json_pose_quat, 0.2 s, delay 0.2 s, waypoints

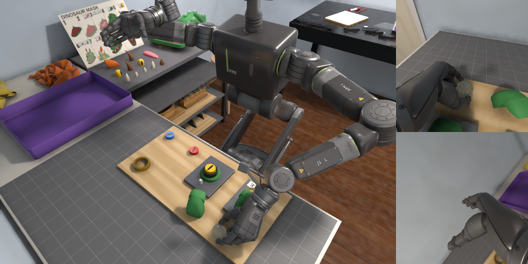R 511 -153 435, 77 63 -11, 63 -77 -1, 96, tips 15 -12 123, 21 106 124, 4 106 125, -13 107 122, -28 104 102. L 623 306 26, 32 -55 -77, -87 -50 0, 25, tips 15 -19 125, 15 -74 125, 6 -43 74, -10 -41 66, -21 -39 59. Base. Camera 934 515 733, -55 -50 -67, -66 75 -2
{"right": {"position": [0.511, -0.153, 0.435], "rotation": [0.228, -0.701, -0.248, -0.629], "gripper": 0.096, "thumb": [0.015, -0.012, 0.123], "index": [0.021, 0.106, 0.124], "middle": [0.004, 0.106, 0.125], "ring": [-0.013, 0.107, 0.122], "little": [-0.028, 0.104, 0.102]}, "left": {"position": [0.623, 0.306, 0.026], "rotation": [0.170, 0.816, -0.470, 0.291], "gripper": 0.025, "thumb": [0.015, -0.019, 0.125], "index": [0.015, -0.074, 0.125], "middle": [0.006, -0.043, 0.074], "ring": [-0.010, -0.041, 0.066], "little": [-0.021, -0.039, 0.059]}, "base": [0.000, 0.000, 0.000]}

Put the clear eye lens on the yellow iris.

{"right": {"position": [0.511, -0.154, 0.435], "rotation": [0.228, -0.701, -0.247, -0.629]}, "left": {"position": [0.624, 0.306, 0.034], "rotation": [0.171, 0.815, -0.473, 0.286], "gripper": 0.009, "thumb": [0.016, -0.031, 0.122], "index": [0.016, -0.061, 0.123], "middle": [0.006, -0.044, 0.070], "ring": [-0.010, -0.041, 0.062], "little": [-0.020, -0.039, 0.055]}}
